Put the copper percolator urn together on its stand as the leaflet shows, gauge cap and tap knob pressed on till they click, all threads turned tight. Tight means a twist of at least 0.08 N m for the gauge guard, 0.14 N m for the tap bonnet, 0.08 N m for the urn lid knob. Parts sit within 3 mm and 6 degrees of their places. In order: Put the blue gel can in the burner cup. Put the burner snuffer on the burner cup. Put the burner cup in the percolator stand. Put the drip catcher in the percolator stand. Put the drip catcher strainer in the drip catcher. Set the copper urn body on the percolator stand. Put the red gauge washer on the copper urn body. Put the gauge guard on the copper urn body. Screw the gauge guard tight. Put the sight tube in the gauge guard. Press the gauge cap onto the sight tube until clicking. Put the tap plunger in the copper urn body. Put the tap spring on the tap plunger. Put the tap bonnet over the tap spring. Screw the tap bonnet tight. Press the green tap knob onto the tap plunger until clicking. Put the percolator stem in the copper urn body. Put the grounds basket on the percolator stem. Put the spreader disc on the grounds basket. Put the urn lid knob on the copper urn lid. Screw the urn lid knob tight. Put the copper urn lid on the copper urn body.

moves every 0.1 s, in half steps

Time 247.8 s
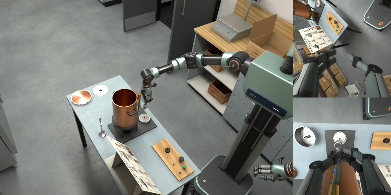C547 R505831556501600500563500422001t500491645i512511646m488507646e580756576 L645788391448582524579557478028t500523645i512478647m488478646e739783399

R486512532500478500500
R497526510t500505498i500493497m500499499
R502518502502498502500t500504498m500500499
R504504499
hold
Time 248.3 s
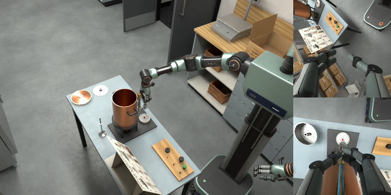C547 R504836558501600500568500427001t500491645i512511646m488507646e580759573 L645788391448582524579557478028t500523645i512478647m488478646e739783399

hold
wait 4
R504496499
hold
hold
R504498499
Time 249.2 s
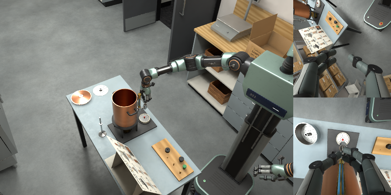C547 R504835558500600500568500427001t500491645i512510646m488507646e580758573 L645788391448582524579557478028t500523645i512478647m488478646e739783399

R504502499498500500500
R506510497
R506516499
R504520499
R502522500
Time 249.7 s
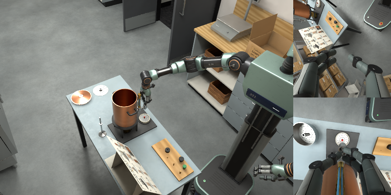C547 R504840558500600499568499427001t500491645i512510646m488507646e580760572 L645788391448582524579557478028t500523645i512478647m488478646e739783399

R504526499
R502520500
R502510500
hold
hold
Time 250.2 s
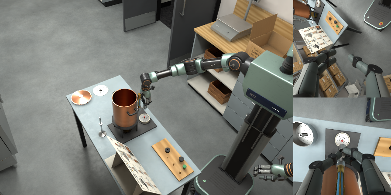C547 R504844558500600500568499427001t500491645i512510646m488507646e580763569 L645788391448582524579557478028t500523645i512478647m488478646e739783399

hold
Ri500494498m500499500
Rt500502499i500497499
Rt500499500i500501500m500500499
Rt500498500i500502500m500502500
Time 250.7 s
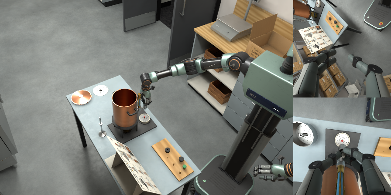C547 R504844558500600500568500427002t500490645i512511646m488508646e580763569 L645788391448582524579557478028t500523645i512478647m488478646e739783399

Rt500497500i500503500m500504500
Rt500496500i500504500m500505501
Rt500492500i500508500m500511500
Ri500509500m500512500
Rt500494500i500505500m500508500
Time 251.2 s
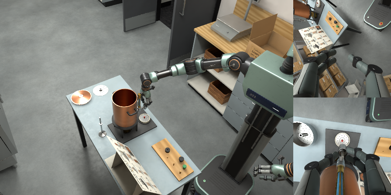C547 R504843558500600500568499427020t500482645i512520646m488519646e580763569 L645788391448582524579557478028t500523645i512478647m488478646e739783399

Ri500501500m500503500
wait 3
Rt500500501m500499501
hold
R504482499
R504460499
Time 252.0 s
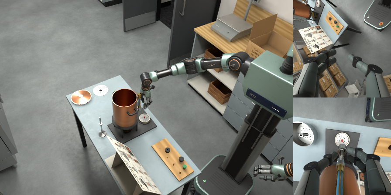C547 R504841558500600500568500427023t500479646i512520646m488519647e580763570 L645788391448582524579557478028t500523645i512478647m488478646e739783399

R502448502
R504450501
R504464499
hold
R502494500
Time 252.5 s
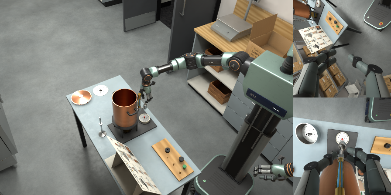C547 R504833558500600500568500427023t500480646i512520646m488519647e580756575 L645788391448582524579557478028t500523645i512478647m488478646e739783399

hold
Rm500501500
R514498486500498500500t500491500i500509501m500509500
R533498461502496502500t500487500i500513501m500513500
R550508436502492502500i500512500
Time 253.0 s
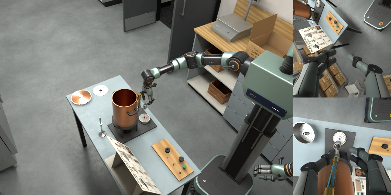C547 R508833552500600501570501428040t500471646i512528647m488528647e581756577 L645788391448582524579557478028t500523645i512478647m488478646e739783399

R561522415500488500500
R565536402500486500500
R561548401500486500500
R553556406498486500500
R553562406498486498500
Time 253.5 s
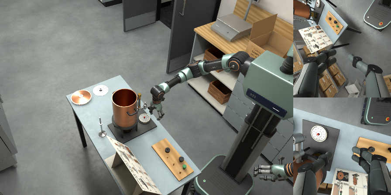C547 R524846527500600500578500438049t500467646i512533646m488532647e589770571 L645788391448582524579557478028t500523645i512478647m488478646e739783399

R552564410500488500500
R552568412500488500500
R552568412500486500500
R550566412500486500500
R550566412500488500500
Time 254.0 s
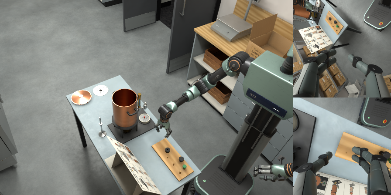C547 R536862505500600501585500447049t500467646i512533646m488532647e600789550 L645788391448582524579557478028t500523645i512478647m488478646e739783399

R552568410498488500500
R546560423498488502500
R536546440500490502500
R521526465
R509508489
